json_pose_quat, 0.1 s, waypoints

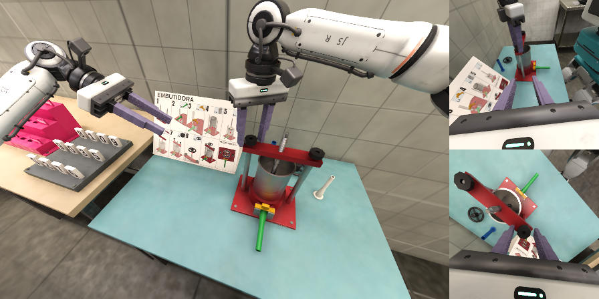R 494 -65 284, 0 0 -100, -30 95 0, 54. L 499 182 328, -7 -82 -57, -100 9 0, 45. Base. Camera 153 2 560, 73 2 -68, 3 -100 0
{"right": {"position": [0.494, -0.065, 0.284], "rotation": [0.002, 0.151, -0.989, -0.001], "gripper": 0.054}, "left": {"position": [0.499, 0.182, 0.328], "rotation": [0.342, 0.600, -0.653, 0.312], "gripper": 0.045}, "base": [0.000, 0.000, 0.000]}

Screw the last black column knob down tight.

{"right": {"position": [0.493, -0.065, 0.284], "rotation": [0.001, 0.148, -0.989, -0.001], "gripper": 0.018}, "left": {"rotation": [0.339, 0.602, -0.655, 0.307]}}
